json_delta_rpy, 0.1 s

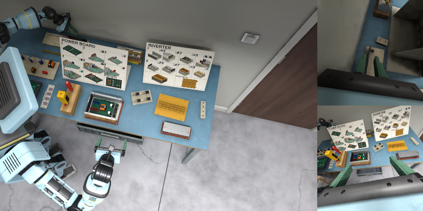R 428 -413 377, 59 58 -57, 71 -71 1, 110. L 668 400 115, 39 -46 -80, -76 -65 0, 22. Base. Camera 349 -741 1738, 26 23 -94, 78 -62 6

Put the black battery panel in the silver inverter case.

{"left": {"position": {"x": -0.8, "y": 0.1, "z": -6.1}}}
